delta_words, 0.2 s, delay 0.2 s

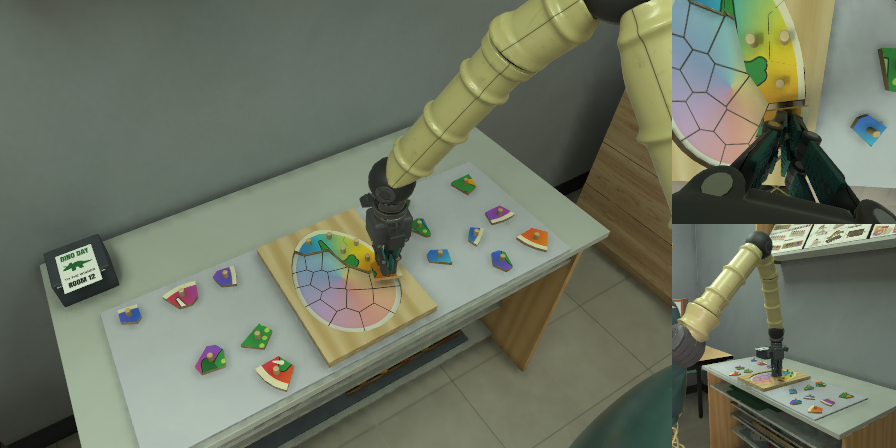R 89 869 724, 0 100 0, 96 0 29, 5. Camera 944, -1 72 69, 100 2 0

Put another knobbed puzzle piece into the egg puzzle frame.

R left 1 down 6 tipaway 0 open 1
